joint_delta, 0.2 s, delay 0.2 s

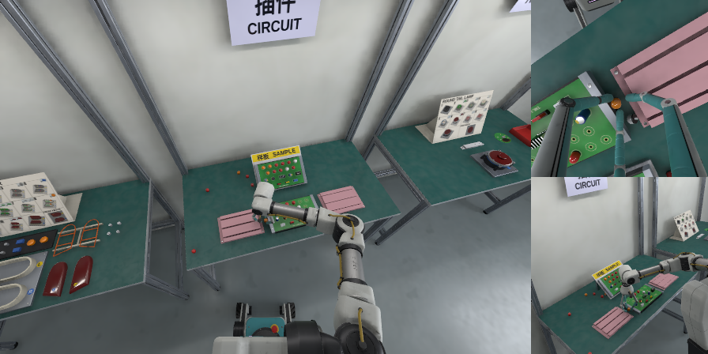R joints 71 20 -90 92 70 -84 28, 577 5 781, 1 0 -100, 71 71 1, 28, tips 0 -21 200, 18 10 199, -17 11 200. Torso joints 366. Base. Camera 76 -4 1881, 58 0 -81, 0 -100 0

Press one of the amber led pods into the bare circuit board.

R500500500500500500500472t500519495i479489494m521487493
